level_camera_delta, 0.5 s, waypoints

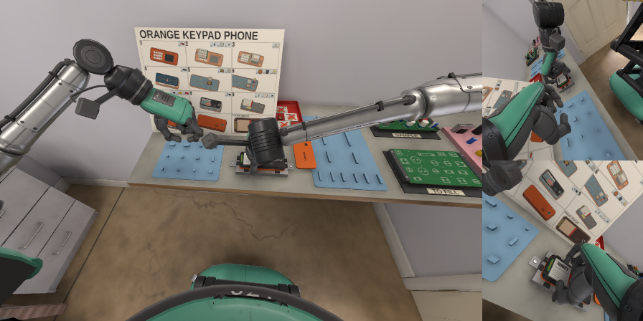R 31 407 303, 0 100 1, 7 -1 100, 23, tips 16 21 107, 17 72 108, 6 45 63, -10 43 56, -22 41 51. L -146 328 304, 0 100 1, -100 0 1, 5, tips 18 -33 107, 18 -62 108, 6 -43 74, -10 -40 66, -21 -39 59. Base. Head 5 46. Camera 428, -1 80 59, 100 1 0

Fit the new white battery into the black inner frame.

R500501499500500500485t500506498i501493498m500500500r500500500l501499501 L501500500500500500501t500501500i500500500m500500500r500500500l499500500 B500500500
